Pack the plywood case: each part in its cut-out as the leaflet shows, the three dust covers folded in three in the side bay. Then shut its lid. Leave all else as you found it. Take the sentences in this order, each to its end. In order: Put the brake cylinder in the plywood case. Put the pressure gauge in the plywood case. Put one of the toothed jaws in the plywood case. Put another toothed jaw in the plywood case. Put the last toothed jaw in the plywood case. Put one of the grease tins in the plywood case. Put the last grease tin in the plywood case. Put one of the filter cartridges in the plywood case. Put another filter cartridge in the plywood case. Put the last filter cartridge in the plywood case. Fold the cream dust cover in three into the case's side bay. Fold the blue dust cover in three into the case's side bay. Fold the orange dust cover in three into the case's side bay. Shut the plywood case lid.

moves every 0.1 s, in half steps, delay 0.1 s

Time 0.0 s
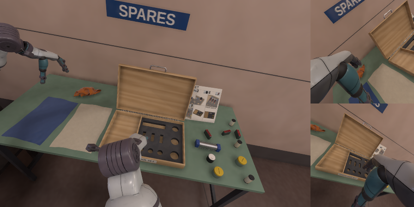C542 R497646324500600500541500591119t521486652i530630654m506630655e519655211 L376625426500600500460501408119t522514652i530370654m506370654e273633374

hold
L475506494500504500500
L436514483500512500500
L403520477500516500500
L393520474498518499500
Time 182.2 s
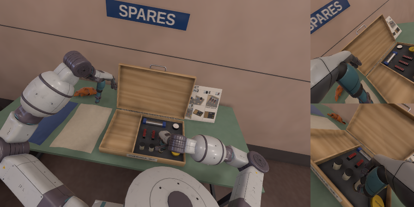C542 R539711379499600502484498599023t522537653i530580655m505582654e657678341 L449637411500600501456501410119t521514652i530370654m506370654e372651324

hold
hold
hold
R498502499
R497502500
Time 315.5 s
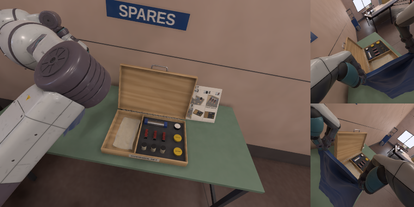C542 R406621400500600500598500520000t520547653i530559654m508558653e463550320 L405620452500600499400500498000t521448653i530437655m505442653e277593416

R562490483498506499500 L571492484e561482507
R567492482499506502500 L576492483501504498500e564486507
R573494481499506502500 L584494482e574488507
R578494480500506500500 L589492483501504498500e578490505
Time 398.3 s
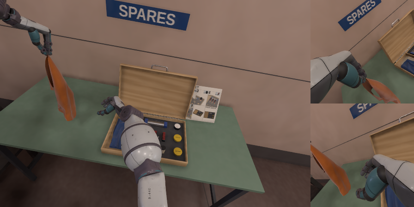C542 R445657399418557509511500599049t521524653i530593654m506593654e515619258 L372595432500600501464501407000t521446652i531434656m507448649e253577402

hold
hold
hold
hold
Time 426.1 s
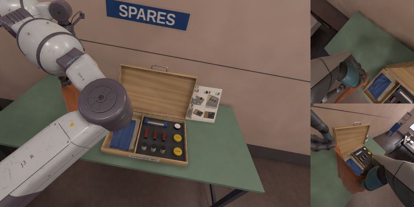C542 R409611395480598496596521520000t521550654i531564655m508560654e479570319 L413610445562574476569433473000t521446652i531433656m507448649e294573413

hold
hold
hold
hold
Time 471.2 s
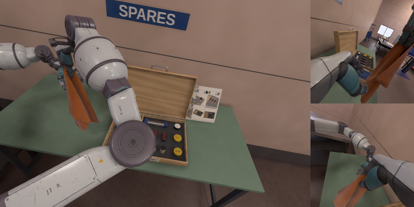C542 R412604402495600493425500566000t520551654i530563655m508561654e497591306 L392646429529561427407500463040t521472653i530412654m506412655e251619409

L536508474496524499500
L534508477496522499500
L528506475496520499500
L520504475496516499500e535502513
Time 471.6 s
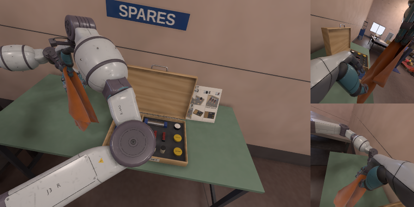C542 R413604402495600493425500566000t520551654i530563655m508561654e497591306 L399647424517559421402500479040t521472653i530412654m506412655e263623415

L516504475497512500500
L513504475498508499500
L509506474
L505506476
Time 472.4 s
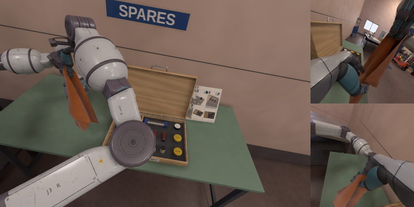C542 R412604402495600493425500566000t520551654i530563655m508561654e497591306 L402649413511557419401500487040t521472653i530412654m506412655e265624415

L500504476
L500502476
L499504477e494494498
L499504477
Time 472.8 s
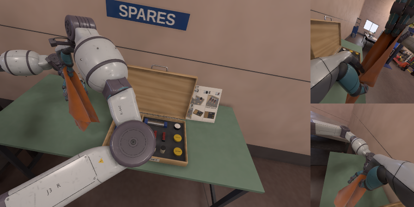C542 R412604402494600493425500566000t520551654i530563655m508561654e497592306 L403650408511557419401500487040t521472653i530412654m506412655e264623415

L498502486
hold
L500500500
hold
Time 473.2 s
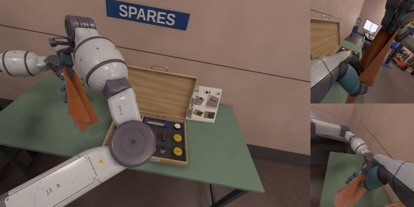C542 R412604402495600493425500566000t520551654i530563655m508561654e497592306 L402650406511557419401500487040t521472653i530412654m506412655e263623414

hold
hold
hold
hold
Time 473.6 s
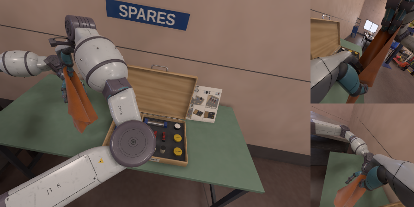C542 R412604402495600493425500566000t520551654i530563655m508561654e497591306 L402650406511557419401500487040t521472653i530412654m506412655e263623415

hold
hold
hold
hold
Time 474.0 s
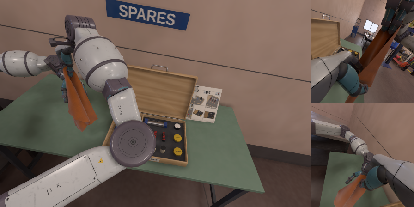C542 R412604402495600493425500566000t520551654i530563655m508561654e497591306 L402650406511557419401500487040t521472653i530412654m506412655e263623415

hold
hold
hold
hold
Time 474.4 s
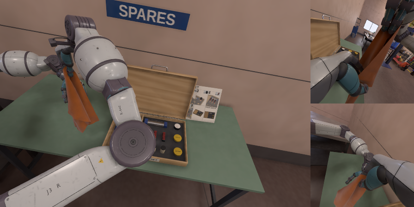C542 R412604402495600493425500566000t520551654i530563655m508561654e497591306 L402650406511557419401500487040t521472653i530412654m506412655e263623415

hold
hold
hold
hold
hold
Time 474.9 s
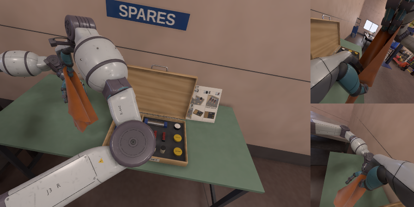C542 R412604402495600493425500566000t520551654i530563655m508561654e497591306 L402650406511557419401500487040t521472653i530412654m506412655e263623415

hold
hold
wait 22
L500496497
L499492494499500502500
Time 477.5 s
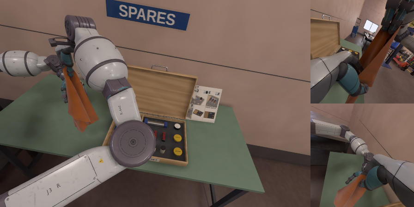C542 R412604402495600493425500566000t520551654i530563655m508561654e497591306 L402650406511557419401500487040t521472653i530412654m506412655e263623415

L500490493
L500492493
L501496496
hold
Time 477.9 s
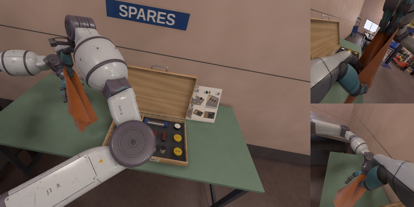C542 R412604402495600493425500566000t520551654i530563655m508561654e497591306 L402648404510557419401500487040t521472653i530412654m506412655e263622414

hold
L500500500
hold
Lt500498500i500502500m500503500
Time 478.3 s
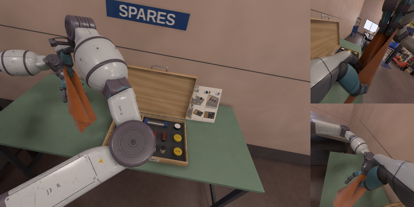C542 R412604402495600493425500566000t520551654i530563655m508561654e497591306 L402648404511557418401500487040t521472653i530412654m506412655e263622414

Lt500495500i500505500m500505500
Lm500505500
Lt500496500i500505500m500505500
Lt500496500i500505500m500505500
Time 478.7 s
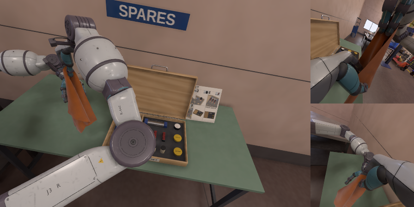C542 R412604402495600493425500566000t520551654i530563655m508561654e497591306 L402648404511557419401500487031t522468653i530416654m506417655e263622414

Lt500496500i500505500m500505500
Lt500496500i500505500m500505500
Lt500496500i500505500m500505500
Lt500496500i500505500m500505500
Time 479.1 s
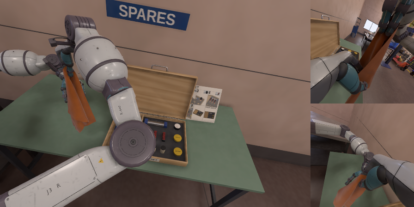C542 R412604402495600493425500566000t520551654i530563655m508561654e497591306 L402648404511557419401500487022t522464653i530422655m506422655e263622414

Lt500496500i500505500m500505500
Lt500495500i500505500m500505500
Lt499495500i500505500m500505500
Lt499495500i500505500m500506500
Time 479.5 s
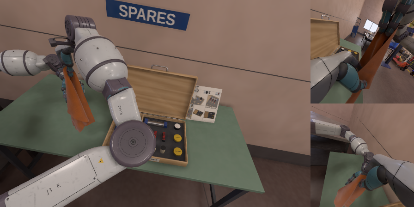C542 R412604402495600493425500566000t520551654i530563655m508561654e497591306 L402648404511557418401500487009t522458653i530429655m506429655e263622414

Lt500495500i500506500m500506500
Lt500495500i500506500m500506500
Lt500495500i500506500m500506500
Lt500495500i500506499
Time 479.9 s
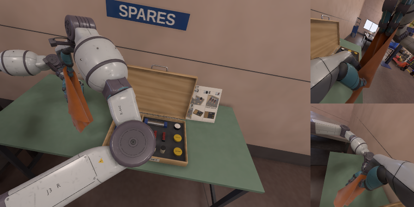C542 R412604402495600493425500566000t520551654i530563655m508561654e497591306 L402648404511557418401500487000t521453653i530434655m506435655e263622414

Lt500493500
Lt500494499m500502499
Lt502480493i499515495m501506497
Lt504466485i498524490m501511494
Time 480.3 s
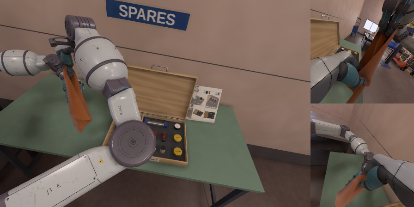C542 R412604402495600493425500566000t520551654i530563655m508561654e497592306 L402648404511557418401500487000t521452655i531435656m506439655e263622414

Lt506458479i497530486m501513492
Lt506459480
hold
hold
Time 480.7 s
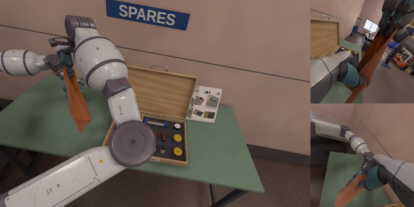C542 R412604402495600493425500566000t520551654i530563655m508561654e497592306 L402648404511557419401500487000t520451654i530437655m508440655e263622414

hold
hold
hold
L498500499
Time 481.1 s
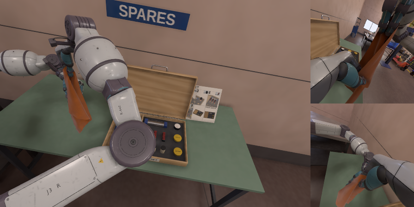C542 R412604402495600493425500566000t520551654i530563655m508561654e497592306 L402648404511557419401500487000t520451654i531437655m508440655e263622414

hold
hold
hold
hold
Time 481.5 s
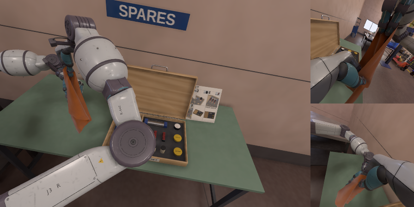C542 R412604402495600493425500566000t520551654i530563655m508561654e497592306 L402648404511557419401500487000t520451654i531437655m508440655e262622414

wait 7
R503498500500510500500 L498496506504500501500
R504494501500522500500 L496492512506500502500
R506492499500526500500 L497488515507500500500
R507494497500526500500 L498490513507500500500
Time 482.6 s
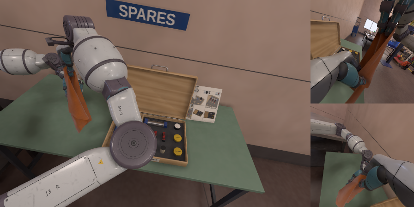C542 R413603402494600494432501573000t520551654i530564655m508561654e498590304 L402647406510559420401499487000t520451654i531437655m508440655e262622414

R507496497501526498500 L499490514507500500500
R506494499501526498500 L498490516507500500500
R506496499500526500500 L498490516507500500500
R507496497500526500500e502476480 L498490516507500500500
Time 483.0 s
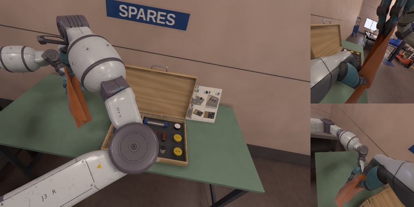C542 R414602402493600495447501585000t521551654i530564655m508561654e499587300 L401645409510564423401500487000t520451654i531437655m508440655e263620415

R505496496500526500500 L501490516509500501500
R504494495501526498500 L503490517509500501500
R506498495500526497500 L503490517509500501500
R505496496498526499500 L502488518509500501500
